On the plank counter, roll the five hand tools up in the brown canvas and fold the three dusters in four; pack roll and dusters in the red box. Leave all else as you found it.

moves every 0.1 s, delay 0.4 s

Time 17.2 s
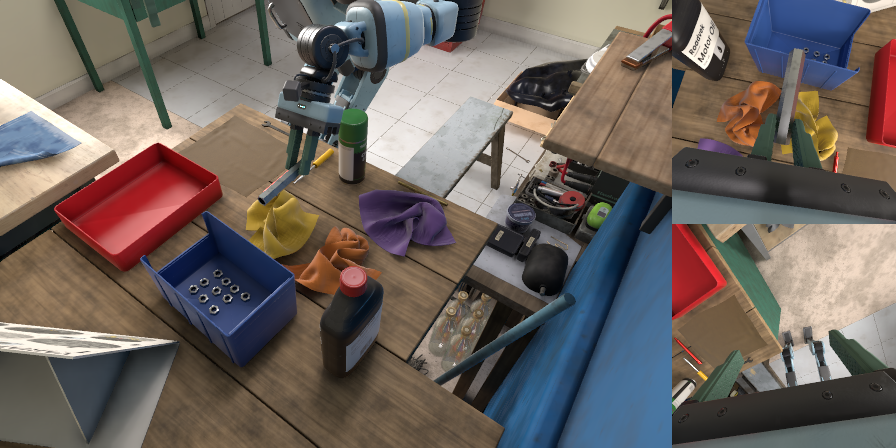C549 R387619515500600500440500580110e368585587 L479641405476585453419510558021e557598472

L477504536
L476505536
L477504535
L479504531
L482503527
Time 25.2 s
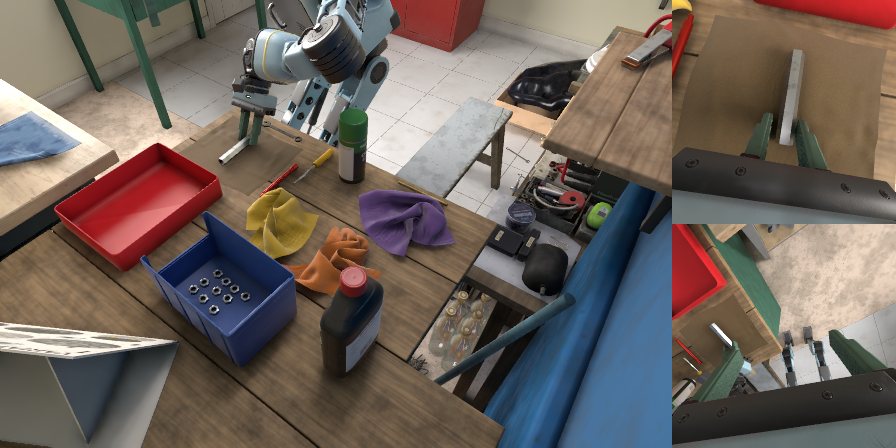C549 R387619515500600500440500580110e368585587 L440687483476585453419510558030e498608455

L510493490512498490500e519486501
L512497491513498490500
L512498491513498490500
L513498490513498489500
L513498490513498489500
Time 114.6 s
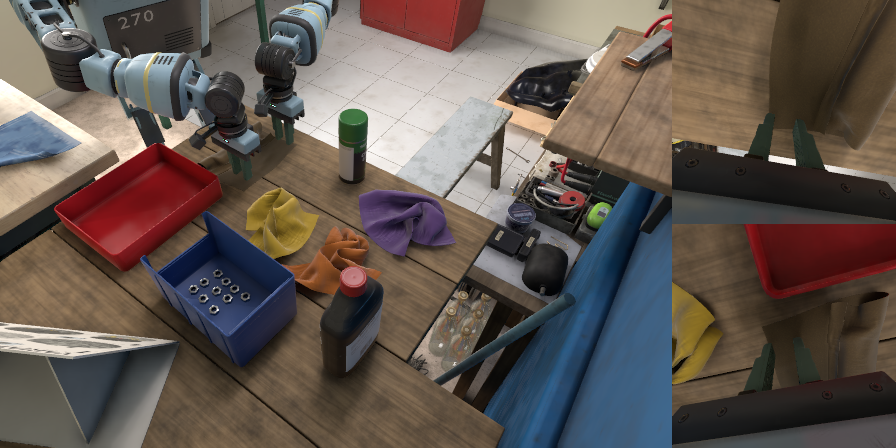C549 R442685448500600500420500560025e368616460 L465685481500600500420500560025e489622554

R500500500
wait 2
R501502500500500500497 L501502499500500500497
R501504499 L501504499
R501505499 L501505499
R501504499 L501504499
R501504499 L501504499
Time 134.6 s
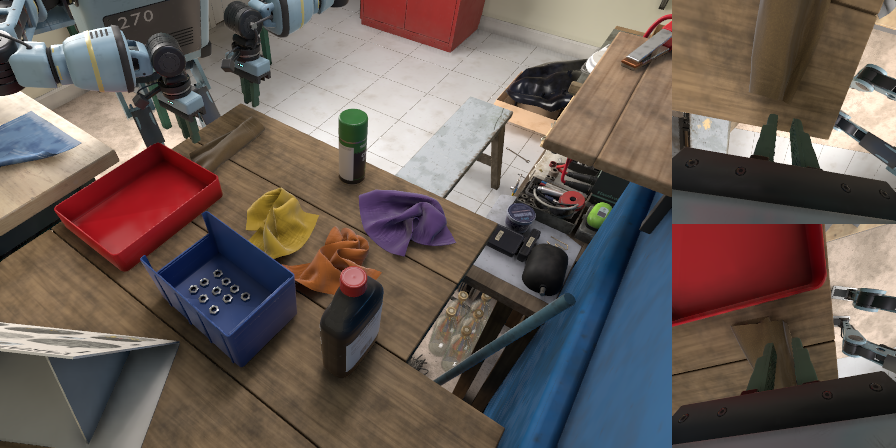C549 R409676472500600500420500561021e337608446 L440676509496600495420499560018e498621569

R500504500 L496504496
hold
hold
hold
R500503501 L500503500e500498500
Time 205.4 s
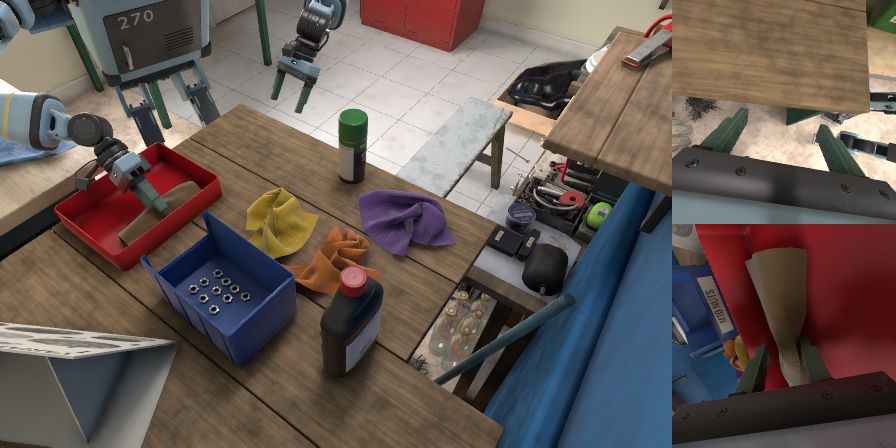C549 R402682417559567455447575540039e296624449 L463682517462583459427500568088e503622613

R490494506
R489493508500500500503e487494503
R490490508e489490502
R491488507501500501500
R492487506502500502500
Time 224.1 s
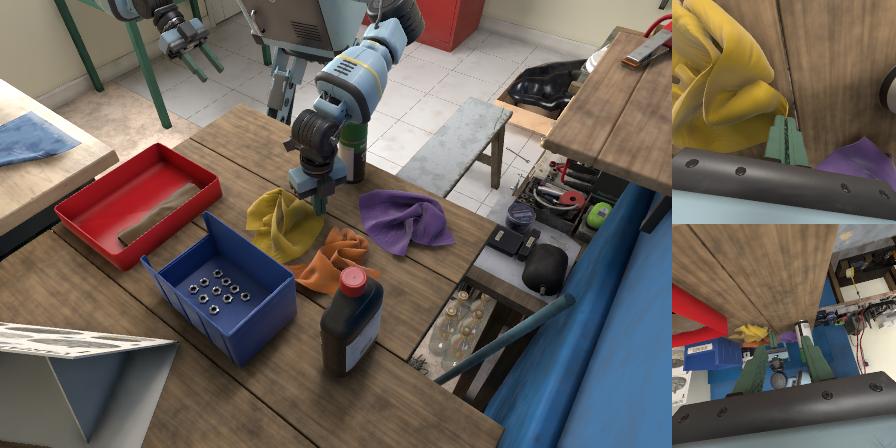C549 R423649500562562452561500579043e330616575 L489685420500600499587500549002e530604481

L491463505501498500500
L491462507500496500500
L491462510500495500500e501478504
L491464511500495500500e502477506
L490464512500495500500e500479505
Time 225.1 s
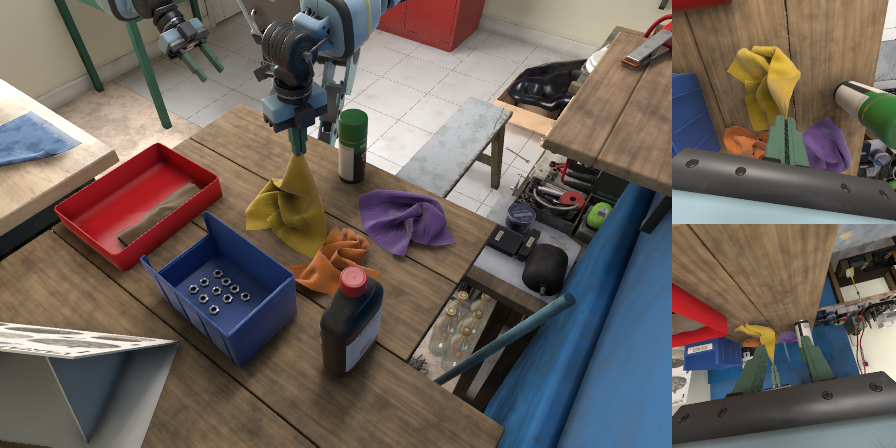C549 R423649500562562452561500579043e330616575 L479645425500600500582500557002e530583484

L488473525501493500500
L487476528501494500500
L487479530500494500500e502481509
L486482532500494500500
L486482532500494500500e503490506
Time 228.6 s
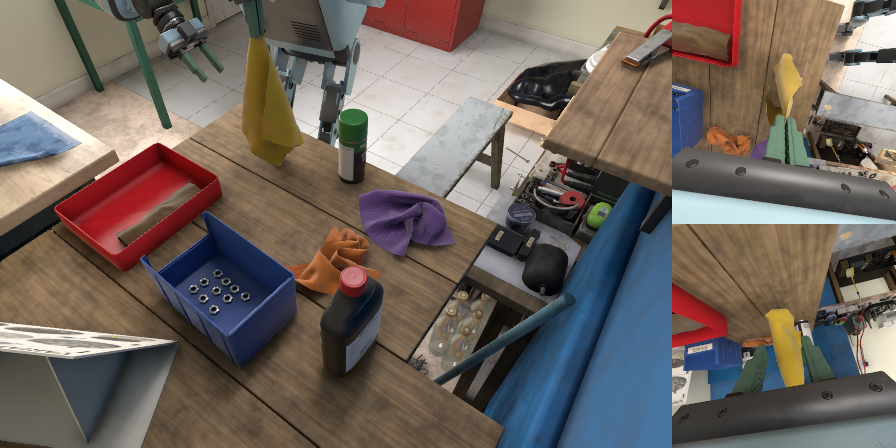C549 R423648500562562452561500579043e330616575 L459608467500600500560499580002e532560494

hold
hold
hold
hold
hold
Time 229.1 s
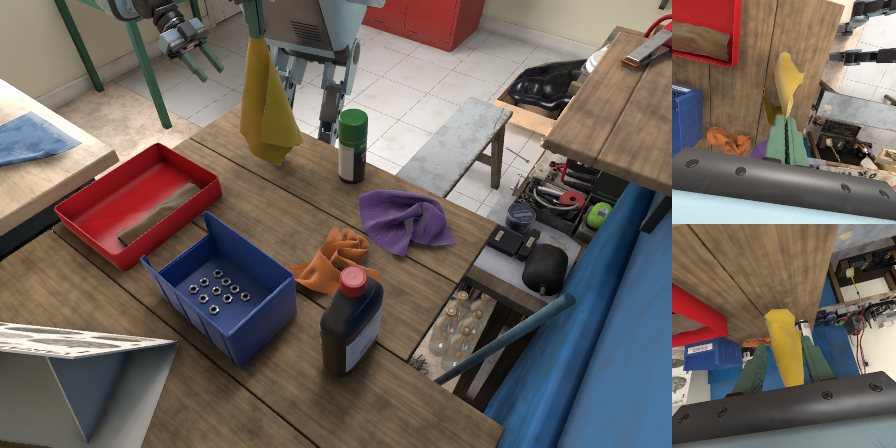C549 R423648500562562452561500579043e330616575 L459608467500600500560499580002e532560494

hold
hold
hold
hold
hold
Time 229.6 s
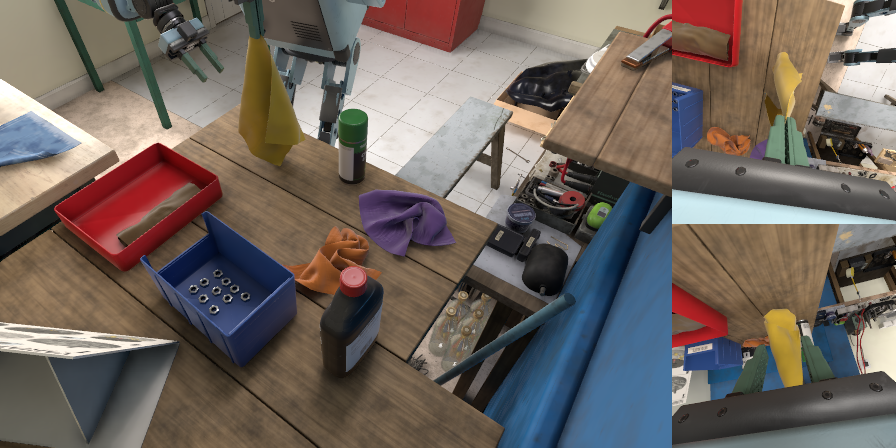C549 R423648500562562452561500579043e330616575 L459608467500600500560499580002e532560494

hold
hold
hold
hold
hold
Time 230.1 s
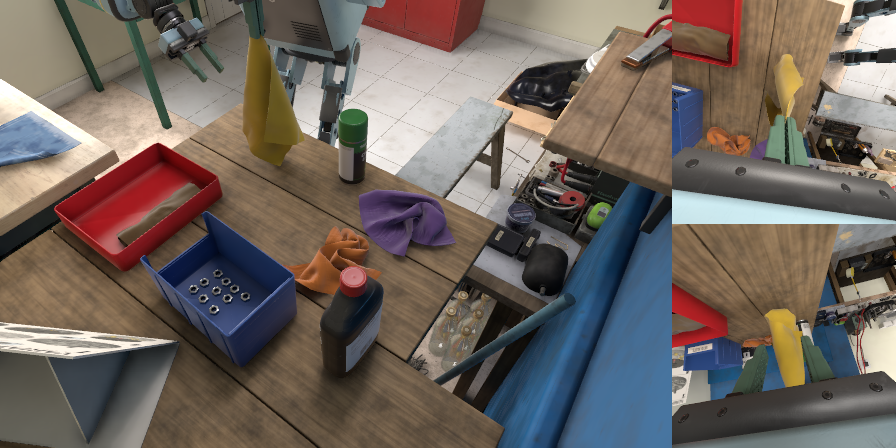C549 R423648500562562452561500579043e330616575 L459608467500600500560499580002e532560494

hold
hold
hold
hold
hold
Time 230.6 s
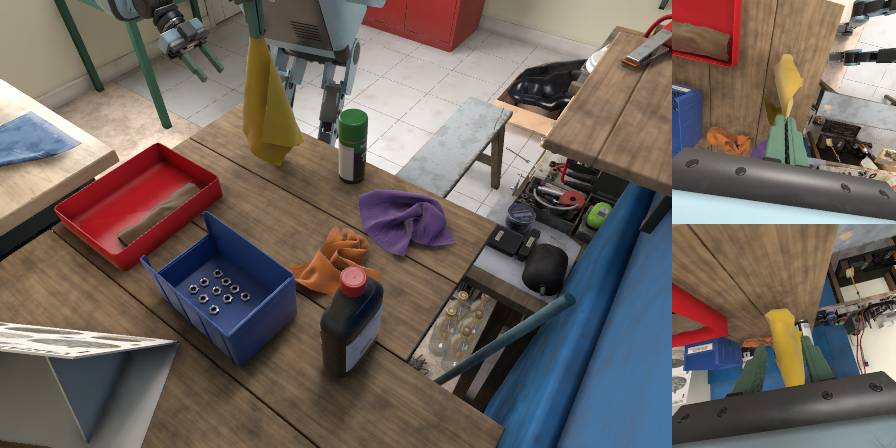C549 R423648500562562452561500579043e330616575 L459608467500600500560499580002e532560494

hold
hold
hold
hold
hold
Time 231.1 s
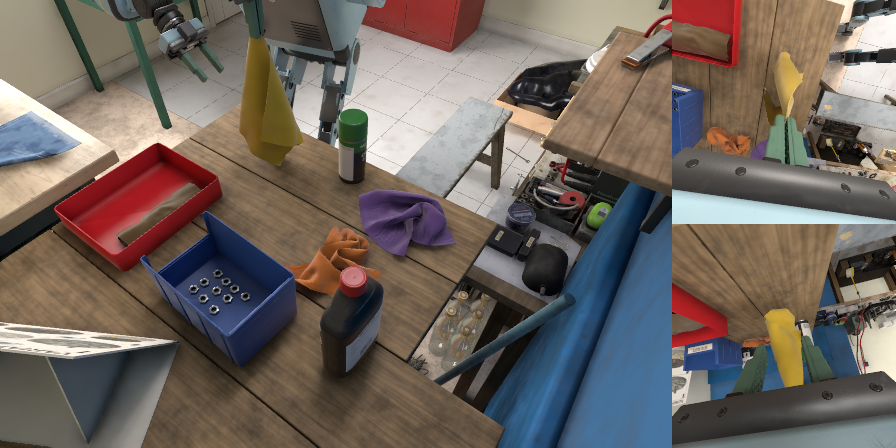C549 R423648500562562452561500579043e330616575 L459608467500600500560499580002e532560494

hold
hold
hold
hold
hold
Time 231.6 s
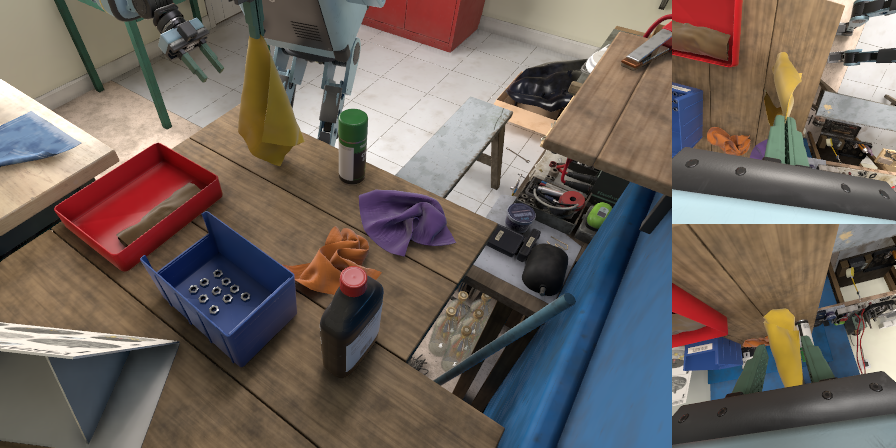C549 R423648500562562452561500579043e330616575 L459608467500600500560499580002e532560494

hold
R502501499499501499500 L500499500500496500500
R504502498498503498500 L500499500500492500500
R505504497497504497500 L500499500500489500500
R506504496496505497500 L500499500500487500500
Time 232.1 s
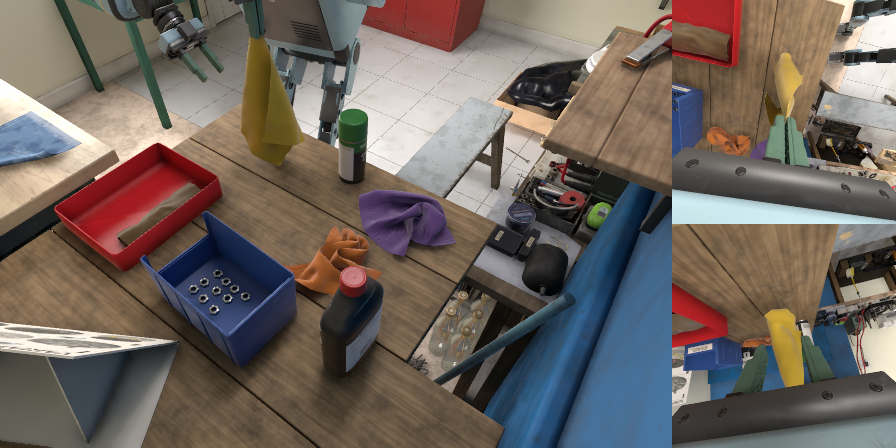C549 R423648500562562452561500579043e330616575 L459608467500600500560499580002e532560494

R507504496496505497500 L500498500500486500500
R507504497496505497500 L500498500500486500500e500503498
R507504497496505497500 L500499500500486500500
R507504496496506496500 L500500499500486500500
R507504496496506496500 L500498500500486500500
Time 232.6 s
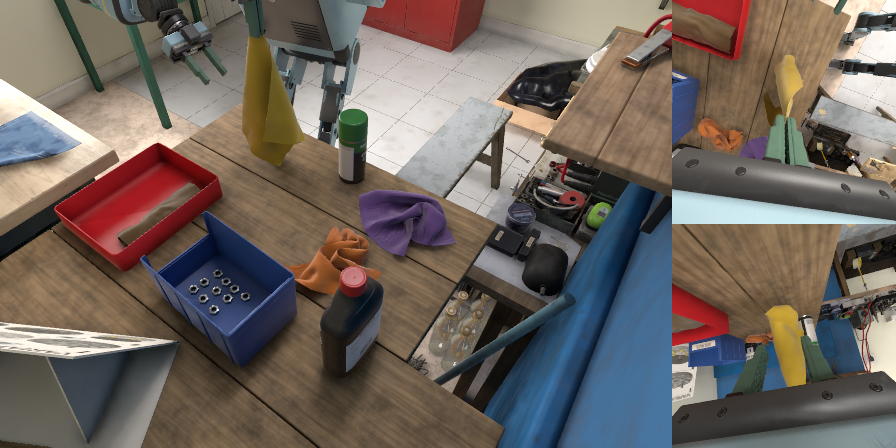C549 R425650499562558446565501576043e331620575 L459608467500600500547500588002e531560494

R506504497496505496500 L500498500500485500500
R506504497496505497500 L500498500500485500500
R506504496496505497500e507518500 L500499500500486500500
R507504496496505496500e508519501 L500499500500486500500
R506504496496506496497e510521502 L500499500500486500500e500504498
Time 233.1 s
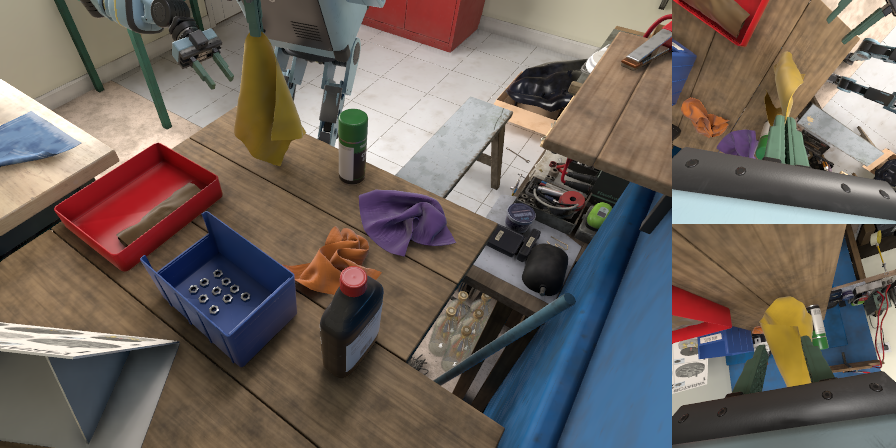C549 R429652497559550436572502569043e333629575 L459607467500600500523500597002e531560494

R506504497496506497500 L500498500500486500500
R506505497496505497500 L500499499500486500500
R507504496496505496500 L500498500500486500500
R507504497496505496500e519533508 L500499500500486500500
R509502497495505497500e532551516 L500499500500486500500e500501499
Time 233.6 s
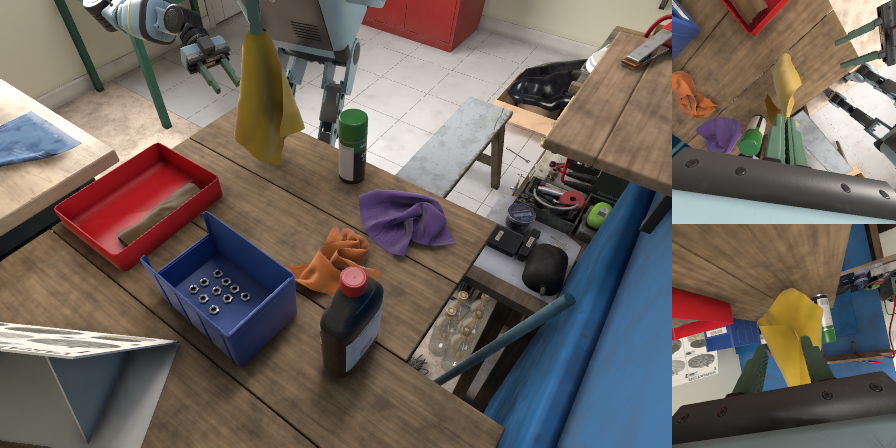C549 R433654495556541428579502562040e337640575 L459606468500600500496500600002e531560495

R507504497496505497500e546563526 L500498500500486500500
R505504497497505497500e554560530 L500498500500487500500
R503505497497505497500e554549530 L500499500500489500500
R502503498497504498500e546534523 L500500500500492500500
R501503499498503499500e534522517 L500500500500494500500
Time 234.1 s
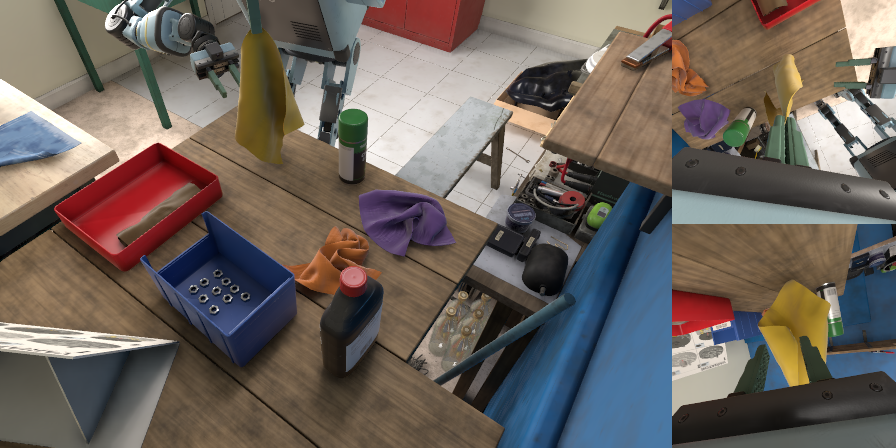C549 R437656493551532420584501554040e347657579 L459605467500600500470500596002e531560495

hold
hold
hold
hold
hold
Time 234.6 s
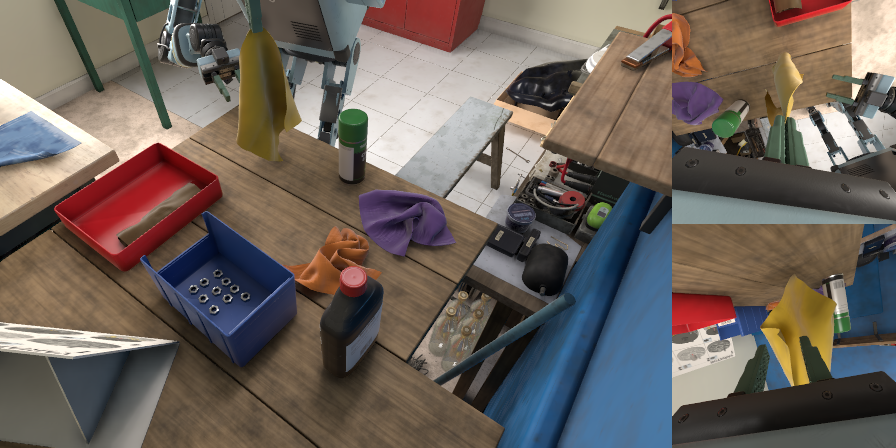C549 R438658492546526415588500548040e371680592 L459605467500600500453500588002e531559495

hold
hold
hold
hold
hold
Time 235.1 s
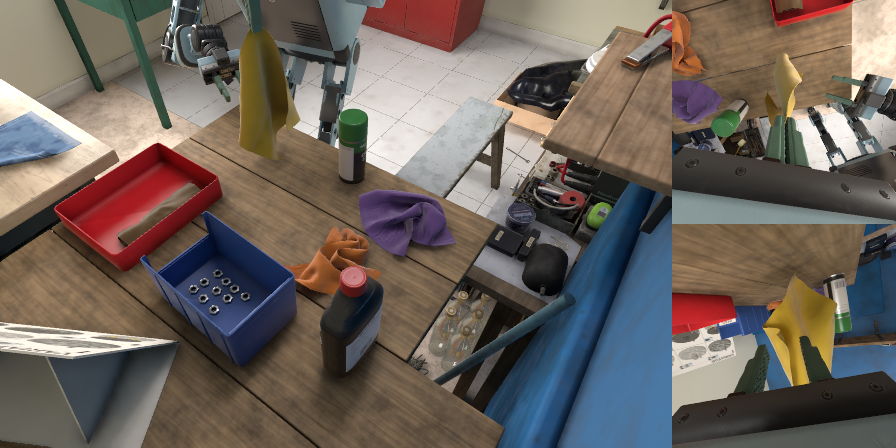C549 R438658492546526415588500547040e372680593 L459605467500600500453500588002e531559495

hold
hold
R500500499500500500497
R503499494
R506498489501500500495
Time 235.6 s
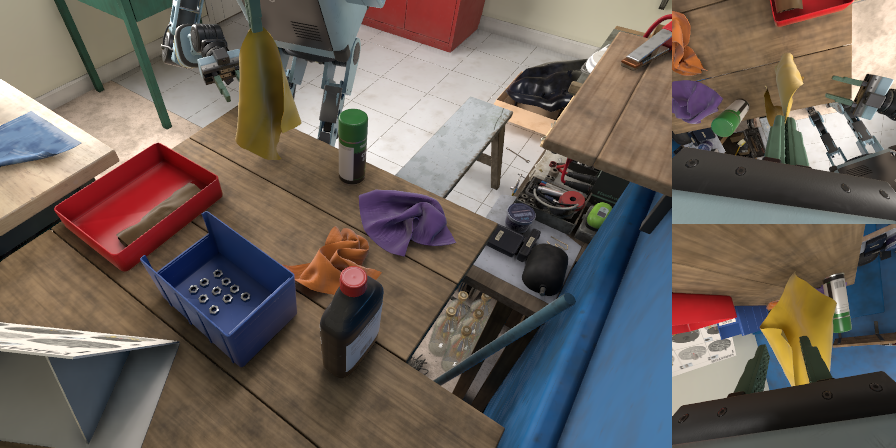C549 R438658492546526415588500547040e372680593 L459605467500600500453500588002e531559495

R508497484502499500500
R510497480502499501496
R511497478
R511497479501499501500
R511499479
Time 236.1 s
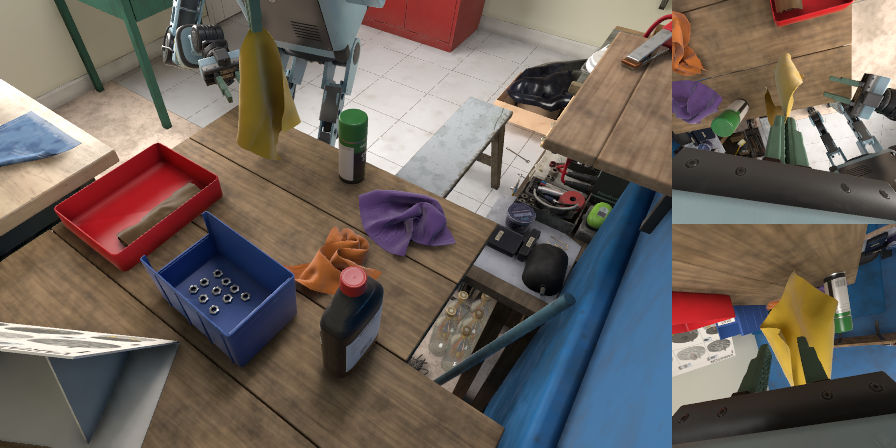C549 R440658489546526415588500547034e374680590 L459605467500600500453500588002e531559495

R511501480501500500497
R511503482
R509503484
R506502488
R504502492
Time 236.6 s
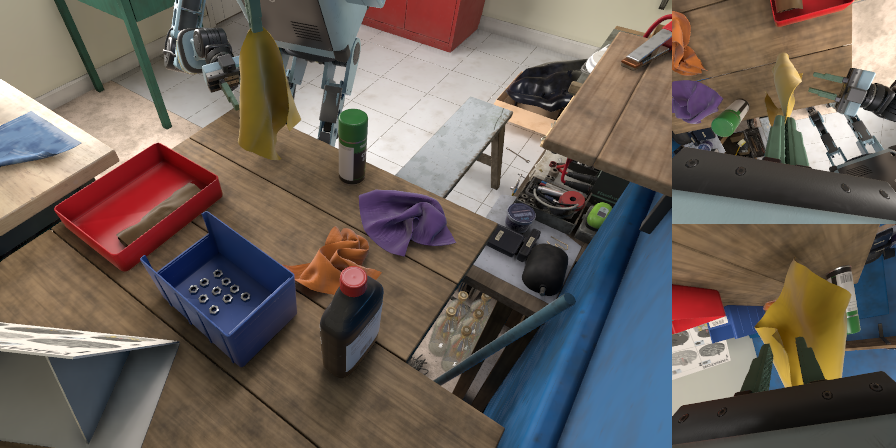C549 R445656478547529416587500549030e379677578 L459605467500600500453500588002e531559495

R502501496
hold
R500500500
hold
hold
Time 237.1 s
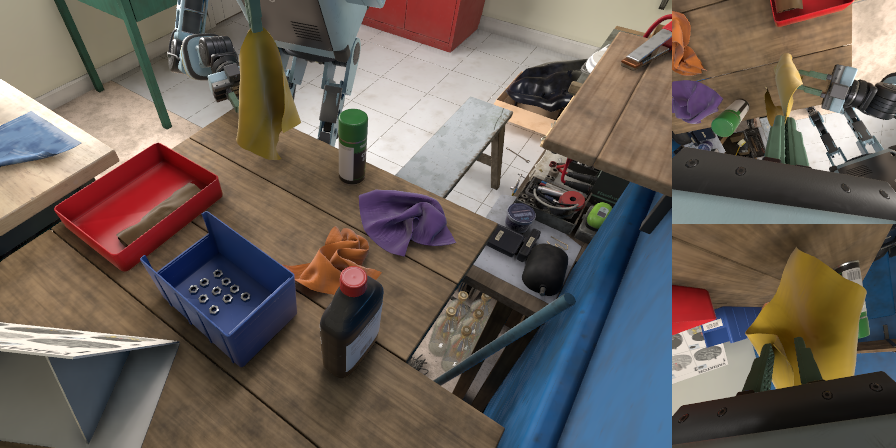C549 R449658471547529416587500549027e384676572 L459605467500600500453500588002e531559495

hold
hold
hold
hold
hold
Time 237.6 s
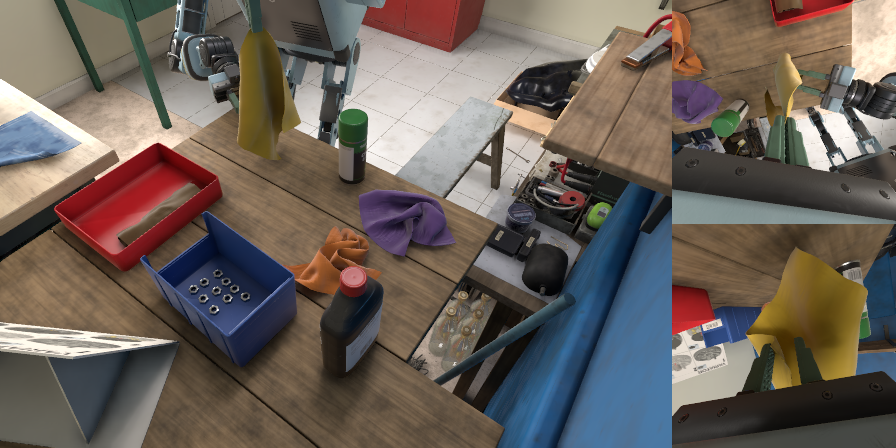C549 R450658470547529416587500549027e384676572 L459605467500600500453500588002e531559495

hold
hold
hold
R500500500500500500472
hold
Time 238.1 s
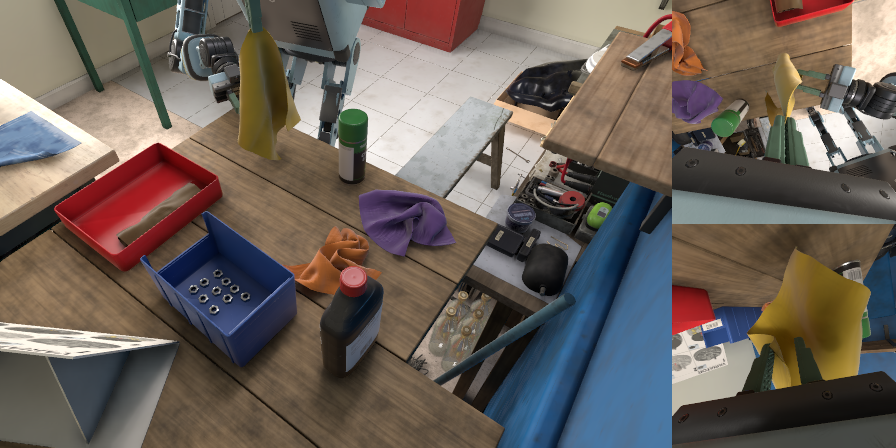C549 R450658470547529416587500549027e384676572 L459605467500600500453500588002e531559495

hold
hold
hold
hold
hold
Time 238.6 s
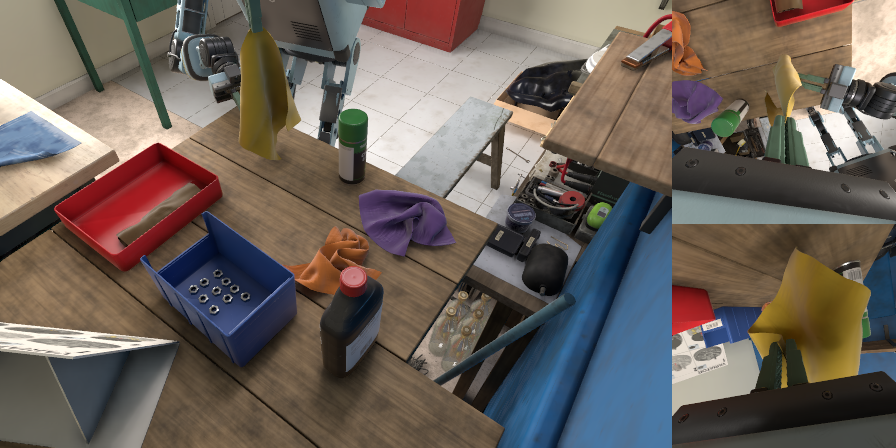C549 R450658470547529416587500549002e384676572 L459605467500600500453500588002e531559495

hold
hold
hold
hold
hold
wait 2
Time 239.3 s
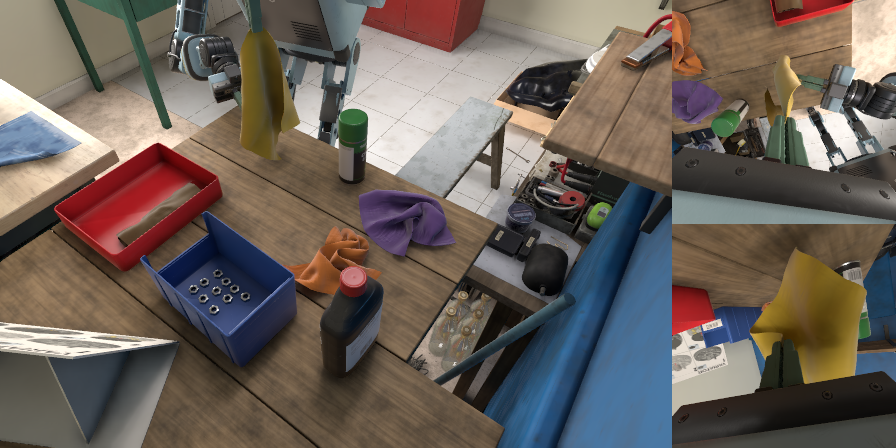C549 R450658470547529416587500549002e384676572 L459605467500600500453500588002e531559495

R496499505503499502500 L501502501500503501500
R491497511506497505500 L503504501500507502500e509509496
R487496516508496507500 L505505501500510503500e513515493
R485496518509495508500 L506507502500513504500
R484493519510495509500 L506507502500514504500
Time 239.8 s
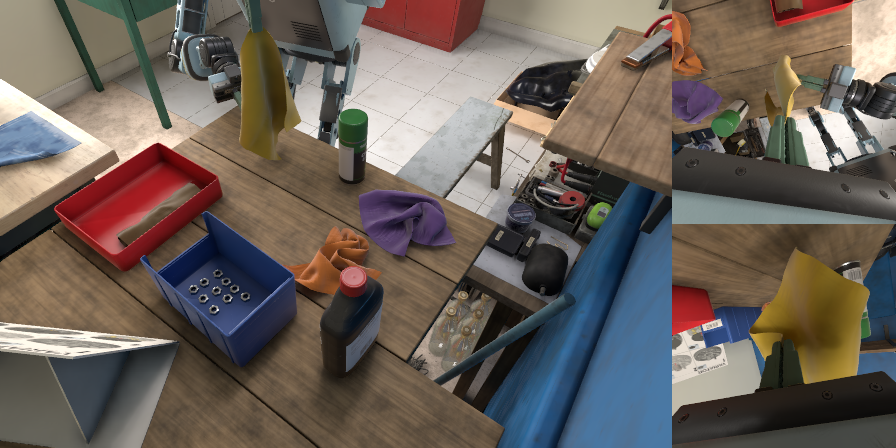C549 R450658470547529416587500549002e384676572 L459605467500600500453500588002e531559495

R484492520510495509500 L506507502500514504500
R485491520510495509500 L506507502500514504500
R486490519511495510500 L507508502501514504500
R488488518511495510500 L506508503501514504500
R488487517511495509500 L506508502500514504500
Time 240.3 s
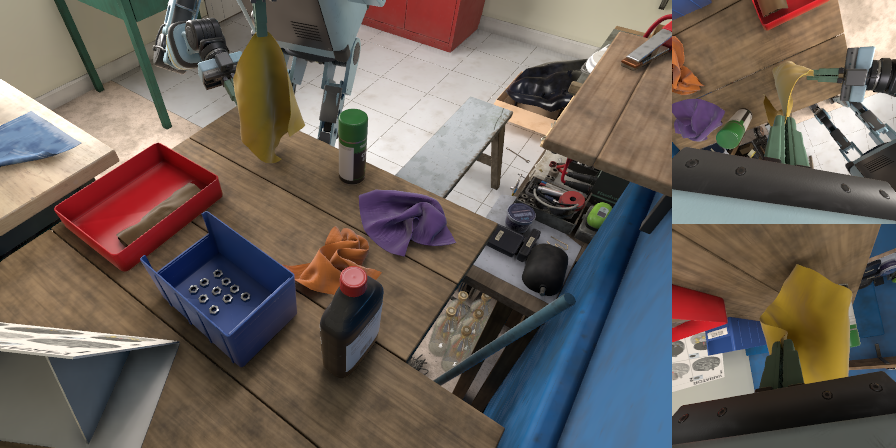C549 R443655479547546425584503555002e374670569 L462608468494600501471498596002e537565493

R489486517511495509500 L506508502500514504500
R490484516510495509500 L506507502500514504500
R492483515510495509500 L506507503500514503500e511507501
R492483515511495509500e493468480 L507507502500514504500e511507501
R493482514511495509500e489461480 L506508502501514504500e510509501
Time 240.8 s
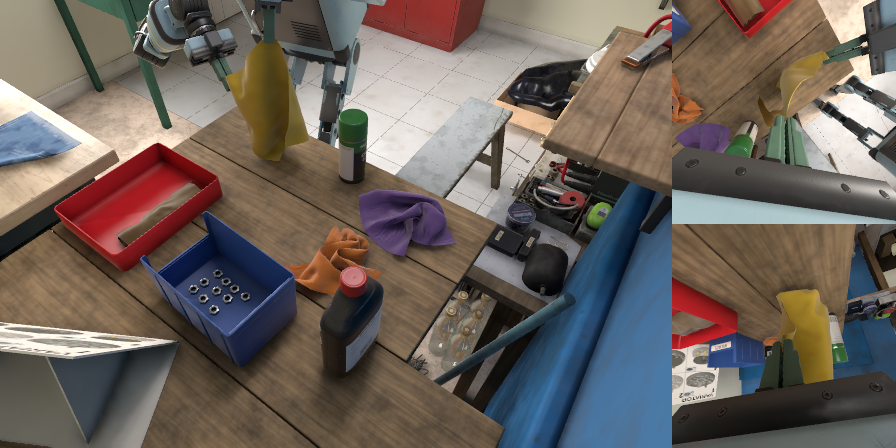C549 R436650489544567440578505563002e366659562 L465612469487599504497496600002e544570492

R494481513510495509500e489458481 L506508502501514504500
R495479513510495509500e493457482 L506507502500514504500
R496478512511495509500e496456484 L507507502500514504500
R498478511511495509500e500456485 L506508503500514504500
R499478510510495509500e502456487 L506508502500514504500
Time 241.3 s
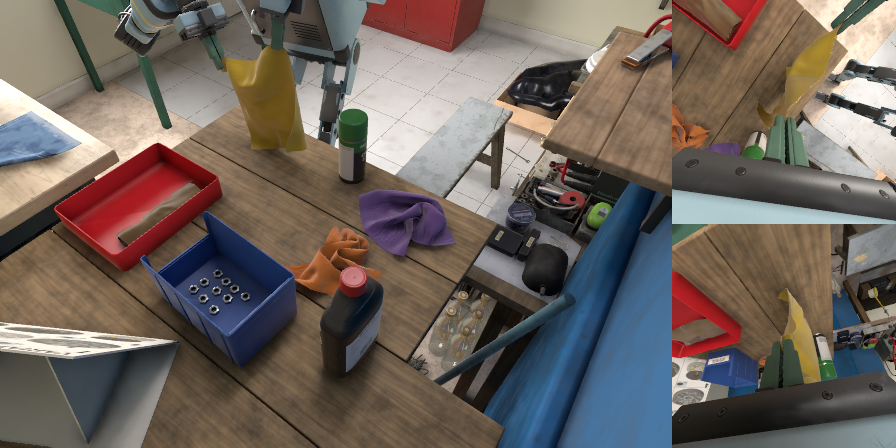C549 R431641497536583458571505570002e361644552 L468616471482598508524496597002e550575492

R500479509509496508500e502459490 L506507502500512503500
R500480507508496507500e502462493 L505505502500511503500
R500486506506497505500e503472495 L503504502500508502500
R500490504504498504500e503480497 L502503501500506501500
R500495502502499502500e501490499
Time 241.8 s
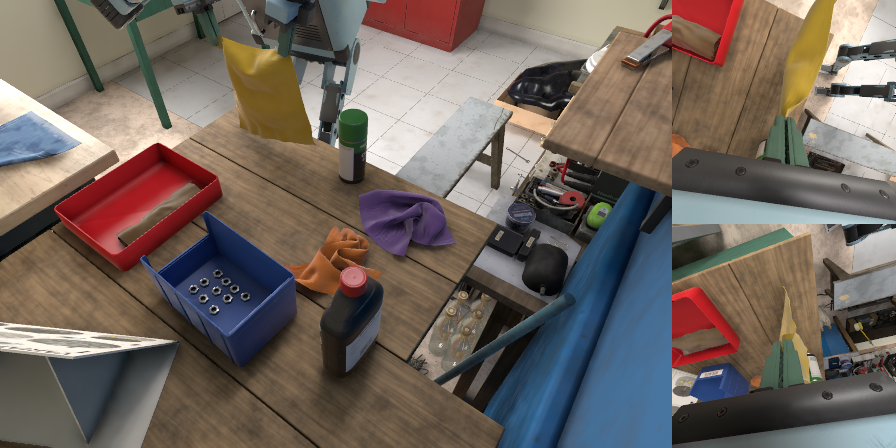C549 R429629503523595478563502577002e359621543 L472620472477596514548499588002e555580492

hold
hold
L500500500
hold
hold
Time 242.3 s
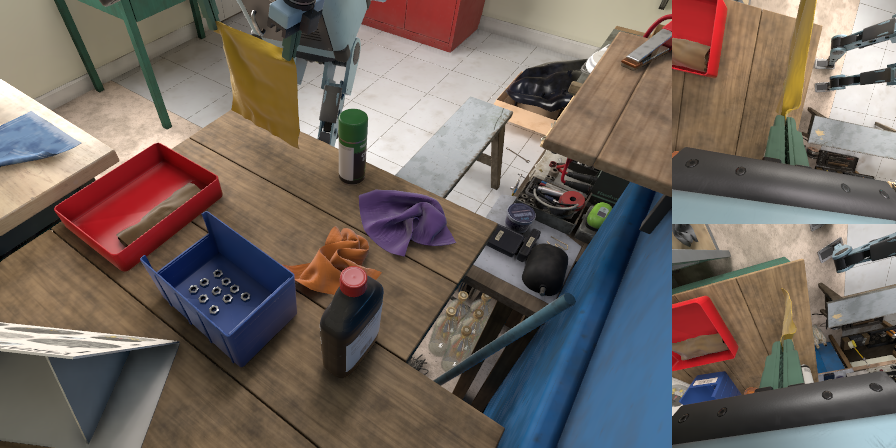C549 R429622506516598488560500580002e361607541 L473622473476596517560500580002e557583492

hold
hold
hold
hold
hold
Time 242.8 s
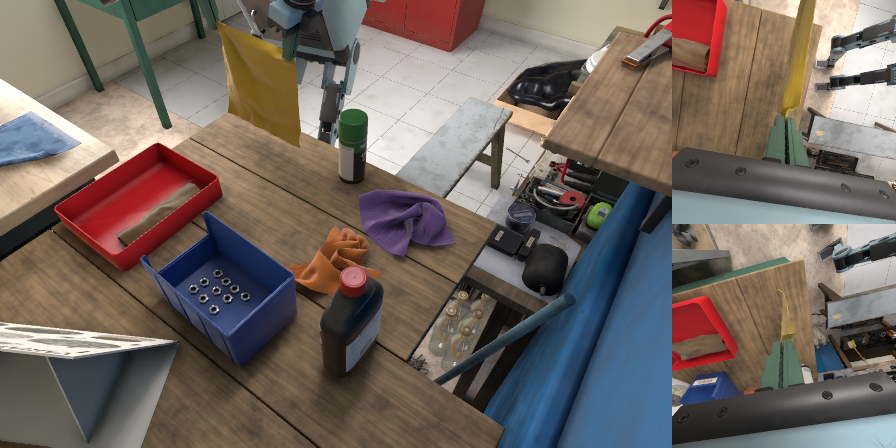C549 R429622506516598488560500580002e361607541 L473622473477596517559500580002e557583492

hold
hold
hold
hold
hold
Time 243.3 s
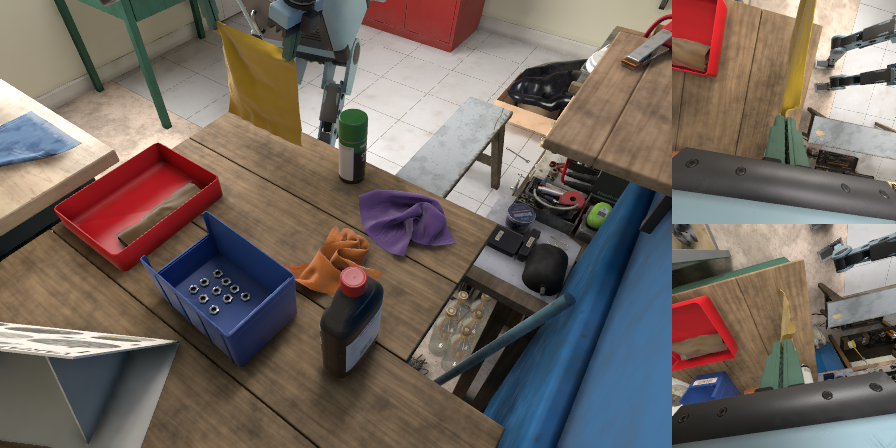C549 R429622506516598488560500580002e361607541 L473622473477596517559500580002e557583492

hold
hold
hold
hold
R495505499e492497505 L495505500
R490511499e484494510 L490510499499501499500
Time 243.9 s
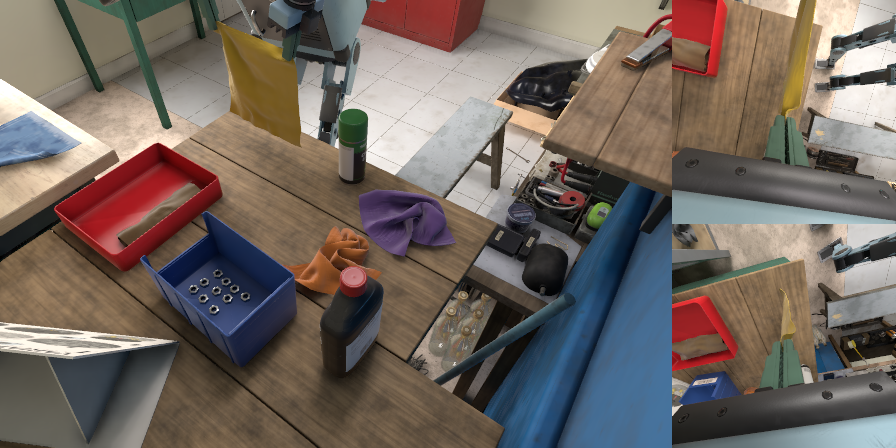C549 R429622506516598488560500580002e361607541 L473622473477596517559500580002e557583492

R485515498e480495513 L485515498498501497500
R483517496501500499500e480497514 L483518495498500497500
R483517490502500498500e484497512 L483518490501500497500
R485516485504500497500e490498508 L485516485503500497500
R486515483505499496500e495503504 L486515483505500496500
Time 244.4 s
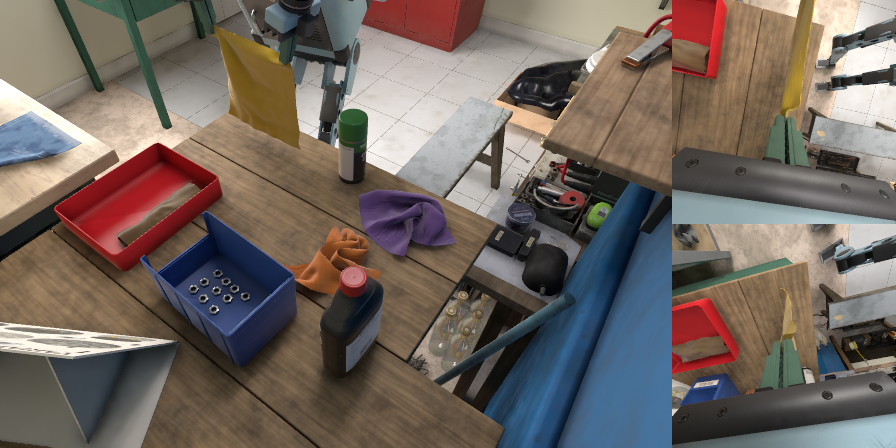C549 R426625505516598488560500580002e358605543 L471625472478596517560500580002e555583491

R486514483504500496500 L487515483504500496500
R487516483503500497500 L487516483503500497500
R488516483502500498500 L487516483503500498500
R489517483502500499500 L488518484
R488519484502500499500 L488519484501500499500
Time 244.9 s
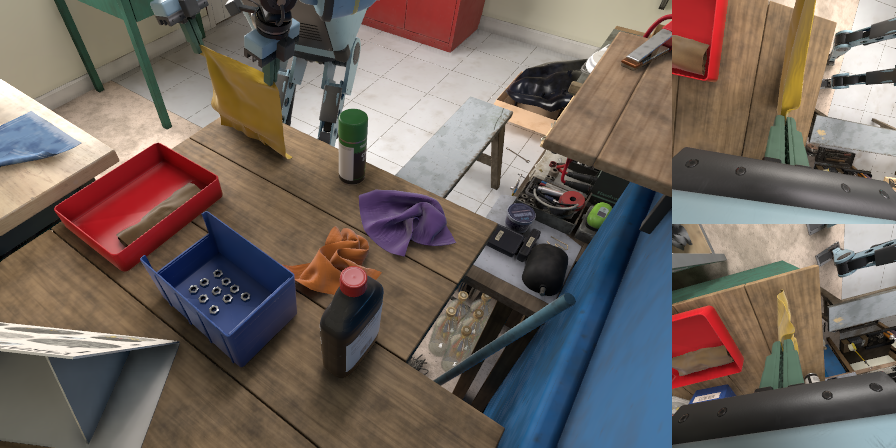C549 R418634499520598494559492580002e351605548 L462634466484596521560492580002e543584486

R488519485502500499500 L489518484501500499500
R488519485501500499500 L488519485502500499500
R489519484 L488520485
R489520484 L488520485499500500500e481509498
R489520485499500501500 L489520485498500501500e484508499
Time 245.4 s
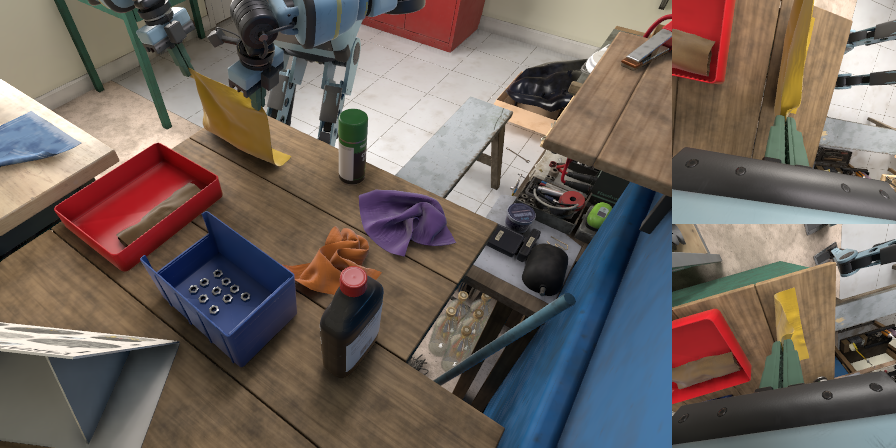C549 R411643490524597499559487580002e351610548 L456643457487596525560487579002e531589482

R490520486498500501500 L489520485498500501500e483510499
R490520485498500501500 L489521485498500501500e482513499
R489521485 L489521485498500501500e482513500
R490519486498500501500 L490519486e481511501
R491517489 L492517489499500501500
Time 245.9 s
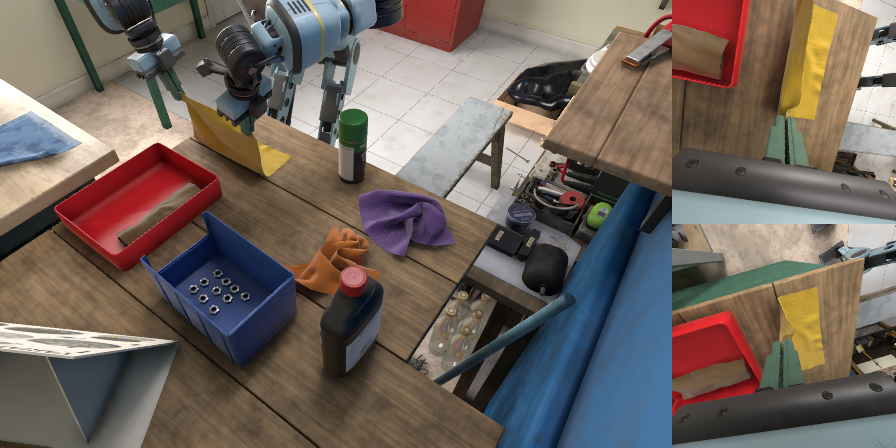C549 R405654482524597499559487580002e353614547 L449654449487596525560487579002e520595481

R494511491 L493512492
R496508494 L495508494
R498504497 L498504497
L499501499
hold
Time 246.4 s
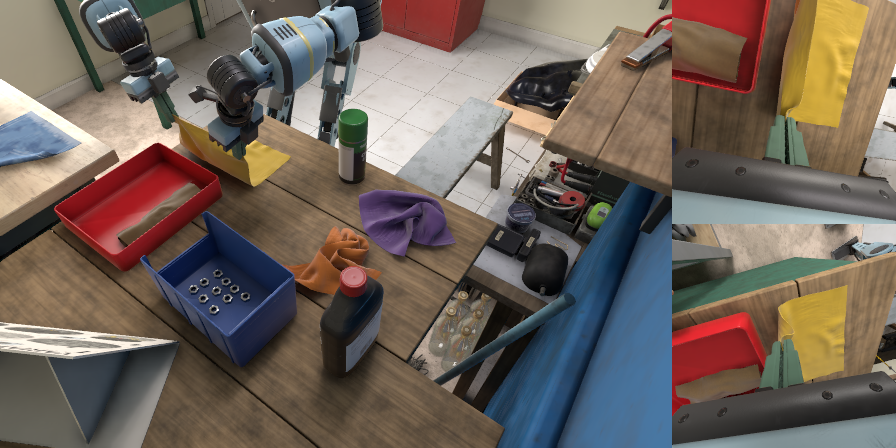C549 R400664475522597496559489580002e355618546 L444664442486596523560490579002e510602481

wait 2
R501501502498500503500 L502501502496500500500
R503502504496500505500 L504502504493500500500
R505503507495500507500 L505502507490500501500
R505503508494501509500 L505502508488500502500
R505503508493501510500 L506503509488499501500
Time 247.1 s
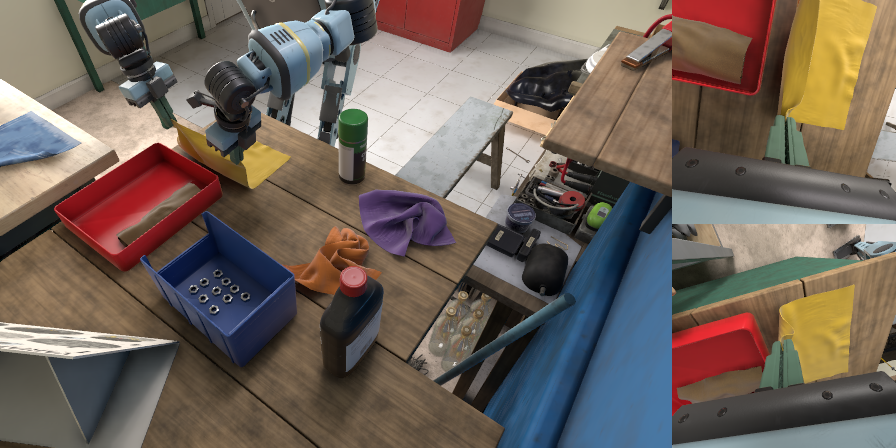C549 R399666474522597496559490580002e356619546 L443665441486596523560490579002e507603481

R505503508493500509500 L507503509488499501500e523488501
R506505509493500509500 L507504510488500503500
R507506510492500509500 L507505511488500504500
R508507511491500508500 L509507512489500506500
R508508512490500507500 L510508513490500507500
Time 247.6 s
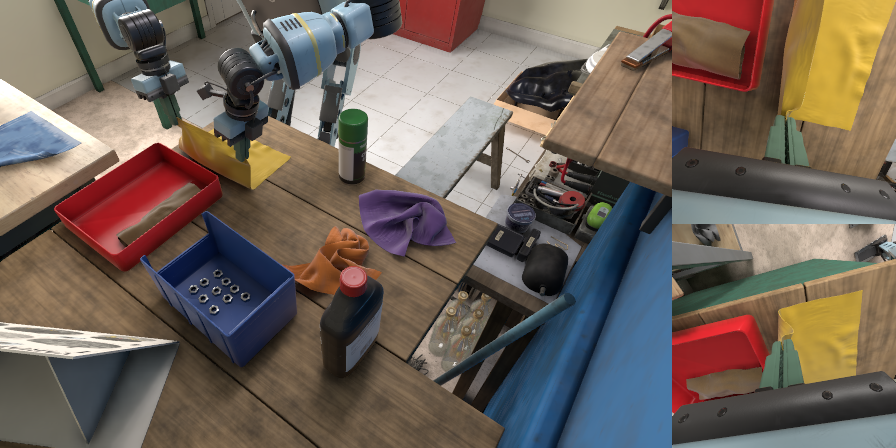C549 R401667477508599486560506580002e353618548 L446667444484599505559506580002e520599480

R508509512490500507500 L510509514491500507500
R508510512491500508500 L509510514490500507500
R508510512491500508500 L509509514490500508500e524502506
R508510513490500508500 L510509514490500508500
R508509513491500507500 L510509514491500507500
